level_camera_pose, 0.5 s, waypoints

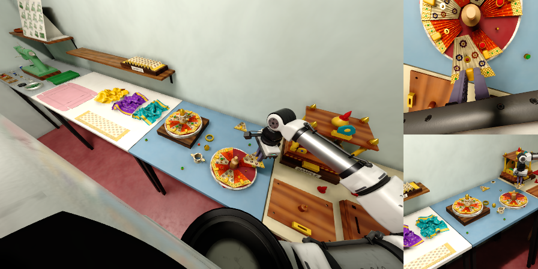R 258 519 329, -1 100 0, -6 0 100, 13. Base. Camera 1451, 0 74 67, 100 0 0
R564630332499600500494500600013 B500500500

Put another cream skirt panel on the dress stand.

R561640325499600500549501587000 B500499500
